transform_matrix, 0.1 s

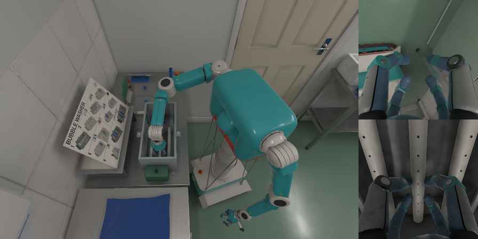R 491 -55 857, 0 1 -100, -45 89 1, 29, tips 0 -21 122, 21 0 122, 0 21 122, -21 0 122. L 176 371 413, 46 -15 -88, 57 80 16, 40, tips 0 27 123, 26 0 123, 0 -26 123, -26 0 123. Base. Camera 534 473 1883, -18 -56 -81, -95 32 -1
right matrix: -0.893 -0.450 -0.004 0.491 -0.450 0.893 0.007 -0.055 0.001 0.008 -1.000 0.857; gripper: 0.029; thumb: 0.000 -0.021 0.122; index: 0.021 0.000 0.122; middle: 0.000 0.021 0.122; ring: -0.021 0.000 0.122
left matrix: -0.682 0.571 0.457 0.176 0.576 0.804 -0.146 0.371 -0.451 0.164 -0.877 0.413; gripper: 0.040; thumb: 0.000 0.027 0.123; index: 0.026 0.000 0.123; middle: 0.000 -0.026 0.123; ring: -0.026 0.000 0.123
base: 0.000 0.000 0.000

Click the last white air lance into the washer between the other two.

right matrix: -0.893 -0.449 -0.004 0.490 -0.449 0.893 0.007 -0.055 0.001 0.008 -1.000 0.857; gripper: 0.038; thumb: 0.000 -0.027 0.123; index: 0.027 0.000 0.123; middle: 0.000 0.028 0.123; ring: -0.028 0.000 0.123
left matrix: -0.682 0.571 0.458 0.176 0.576 0.804 -0.146 0.371 -0.452 0.164 -0.877 0.413; gripper: 0.039; index: 0.027 0.000 0.123; middle: 0.000 -0.027 0.123; ring: -0.027 0.000 0.123
